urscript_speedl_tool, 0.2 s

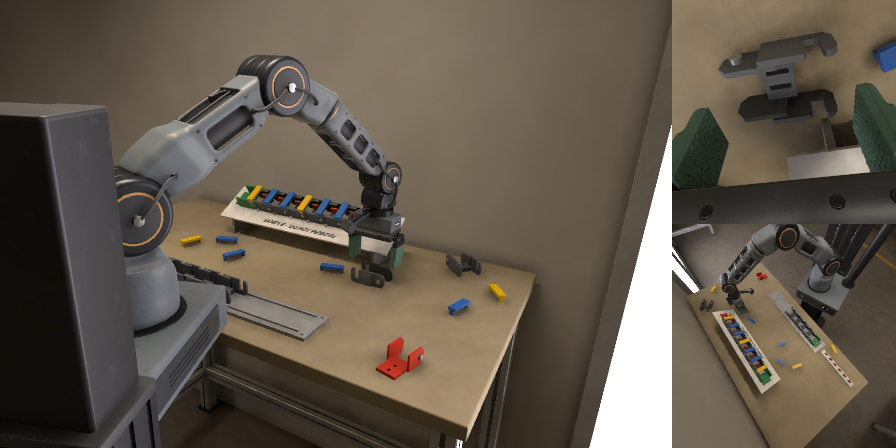R 104 428 1029, 0 100 0, -85 0 53, 94. Base. Camera 489, 1 33 95, 100 -3 0

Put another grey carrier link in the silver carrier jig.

speedl(in_tool([0.002, -0.001, 0.020, 0.00, 0.00, 0.00]), a=5)
rq_move(0)
set_base([0.000, 0.000, 0.00])
